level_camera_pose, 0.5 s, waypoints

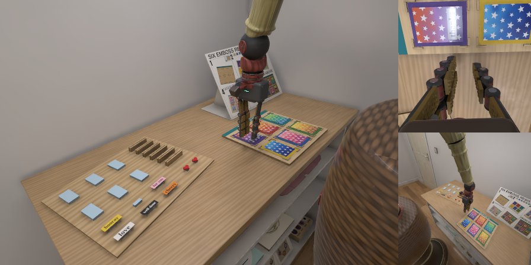R 147 410 720, 0 100 0, 71 0 -70, 26. Base. Camera 489, -2 49 87, 100 5 0
R537603430500600500571500430026 B500500500

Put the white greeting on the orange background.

R500602394500600500577500437026
